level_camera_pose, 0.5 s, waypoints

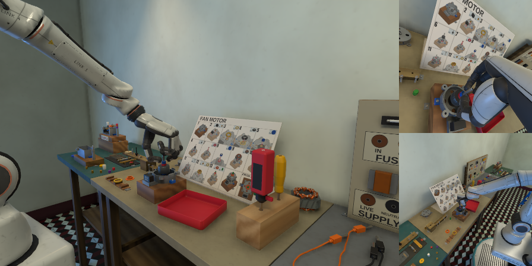R -131 251 826, 4 100 1, 97 -4 23, 3, tips 24 48 155, 25 85 157, 9 61 104, -14 58 91, -30 56 84. Base. Camera 366, 0 17 99, 100 1 0
R467563457504600501597496523003t500500500i500500500m500500500r500500500l500500500 B500500500

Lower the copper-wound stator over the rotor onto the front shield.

R467551456504600501597496523004i500499501r500499502
